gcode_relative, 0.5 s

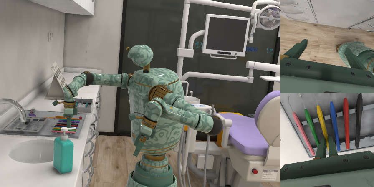R 545 -25 33, -1 0 -100, -27 -96 0, 9. L 304 445 81, 32 -12 -94, -34 -94 0, 110. Base. Camera 784 1687 600, -35 -92 -19, -94 34 9

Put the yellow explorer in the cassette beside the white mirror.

T1 G91 G1 X-6.2 Y-20.0 Z44.5 A0.0 B0.0 C0.0 S0.0
